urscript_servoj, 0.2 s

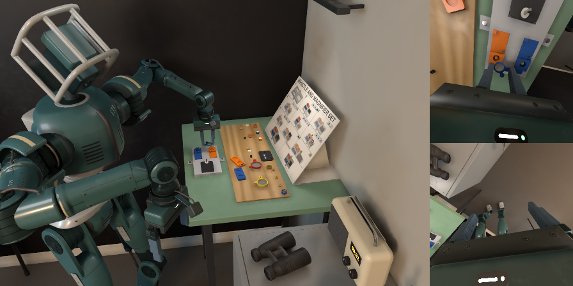R joints 111 43 -97 89 -75 98 -133, 495 -223 259, 0 0 -100, 0 -100 0, 110. L joints 94 115 -110 126 78 -78 -45, 230 475 52, 1 1 -100, -85 -52 -1, 32. Torso joints 464. Base. Camera 871 -718 904, -38 75 -54, 90 43 -4
servoj([1.9311, 0.7455, -1.6870, 1.5548, -1.3084, 1.7049, -2.3296]) # right
rq_move(0) # right
servoj([1.6402, 2.0003, -1.9115, 2.2017, 1.3653, -1.3620, -0.7889]) # left
rq_move(181) # left
set_torso([0.464])
set_base([0.000, 0.000, 0.0000])

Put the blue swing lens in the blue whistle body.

servoj([1.6321, 2.0026, -1.9594, 2.3675, 1.3061, -1.3602, -0.6197]) # left
rq_move(189) # left
set_base([0.000, 0.000, 0.0002])
